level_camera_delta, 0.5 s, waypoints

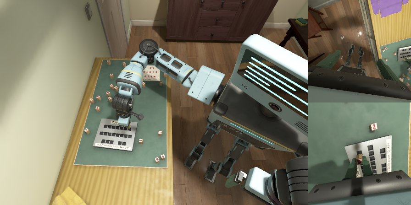R -144 854 409, 0 100 -1, -13 -2 -99, 17. L 251 503 35, 0 100 0, -84 0 54, 110. Base. Camera 949, 0 84 54, 100 0 0

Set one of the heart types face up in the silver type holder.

R500528499501499500483 L500500500 B500500500
